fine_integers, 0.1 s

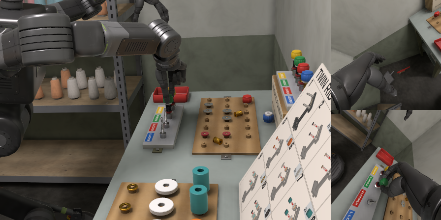R 469 -201 81, 1 4 -100, 24 97 4, 20, tips 14 30 124, 24 65 126, 6 65 125, -11 43 56, -22 41 51. L 468 252 196, 0 0 -100, -100 0 0, 96, tips 15 12 123, 21 -106 124, 4 -106 125, -13 -107 122, -28 -104 102. Base. Camera 363 -1309 508, 8 92 -39, 99 -12 -7
46929,-20144,8150,3848,31090,611,2002,1438,2967,12401,2397,6457,12560,585,6481,12526,-1054,4262,5588,-2198,4132,5085,46810,25204,19587,22204,-22185,-22,9600,1510,1201,12308,2107,-10566,12423,401,-10619,12530,-1251,-10691,12154,-2811,-10438,10221,0,0,0

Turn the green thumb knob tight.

46881,-20214,8137,3732,31147,482,2015,1438,2867,12401,2397,6557,12560,585,6581,12526,-1076,4285,5559,-2135,4091,5169,46783,25193,19604,22202,-22183,-21,9600,1510,1202,12308,2107,-10566,12423,401,-10619,12530,-1251,-10691,12154,-2811,-10438,10221,-10,-11,4
